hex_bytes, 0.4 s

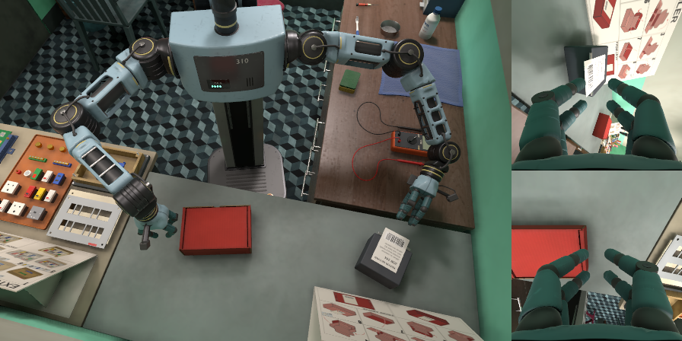R -292 870 286, 0 100 0, -100 0 -3, 21, tips 19 -18 131, 19 18 131, -19 18 131, -19 -18 131. L 424 917 327, -49 41 -77, -22 -91 -34, 30, tips 18 23 131, 19 -23 131, -19 -23 131, -19 23 131. Base. Camera 1834, -3 88 47, 100 3 0

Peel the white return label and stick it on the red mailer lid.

800800800800800800CFE8008008008008008008008008008008008008067608AE80080C7F8BC7800800800800800800800800800800800800800800800
